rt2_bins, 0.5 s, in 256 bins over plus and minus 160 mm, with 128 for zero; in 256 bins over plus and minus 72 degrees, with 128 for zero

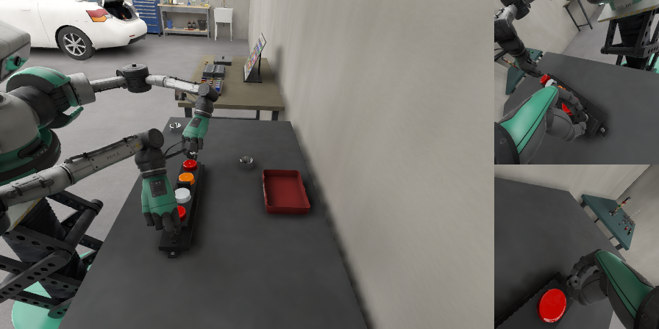R 532 -172 86, 1 0 -100, 38 -93 0, 23, tips 15 28 125, 24 66 125, 6 66 125, -10 40 66, -21 39 59. L 531 171 87, 0 0 -100, 41 91 0, 23, tips 15 -28 124, 23 -65 125, 7 -65 125, -10 -40 66, -21 -40 59. Base. Camera 690 -605 596, 5 81 -58, 100 -2 5

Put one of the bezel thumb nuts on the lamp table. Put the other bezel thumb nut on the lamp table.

0 128 128 129 129 128 170 251 129 147 121 126 119 125 128 119 124 128 128 126 128 128 126 128 128 129 128 128 171 249 130 112 123 127 136 126 127 136 125 128 128 125 128 128 126 128 128 128
